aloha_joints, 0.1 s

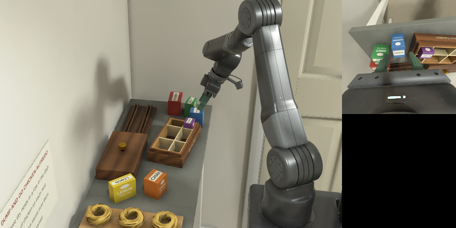R joints 60 43 78 28 50 -76, 367 -485 102, 41 0 -91, 0 100 1, 55. Torso joints 511. Base. Camera 236 1139 1051, 13 -84 -52, -99 -16 0
[1.045, 0.753, 1.353, 0.489, 0.874, -1.327, 0.50, 0.511, 0.000, 0.000, 0.000]

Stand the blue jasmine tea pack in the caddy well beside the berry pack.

[1.043, 0.757, 1.354, 0.489, 0.868, -1.326, 0.50, 0.511, 0.000, 0.000, 0.000]
